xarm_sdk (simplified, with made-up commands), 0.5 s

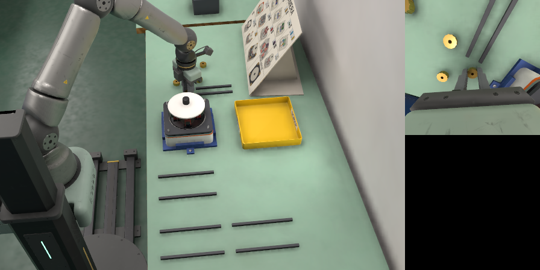R 402 -413 816, 0 0 -100, -86 -52 0, 22. Base. Camera -815 -398 1912, 67 -3 -74, -8 -100 -3
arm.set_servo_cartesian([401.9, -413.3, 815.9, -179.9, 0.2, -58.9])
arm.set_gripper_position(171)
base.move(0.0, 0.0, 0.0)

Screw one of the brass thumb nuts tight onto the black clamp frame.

arm.set_servo_cartesian([379.5, -424.0, 881.7, -179.9, 0.1, -42.6])
arm.set_gripper_position(0)
base.move(0.2, 0.0, 0.0)
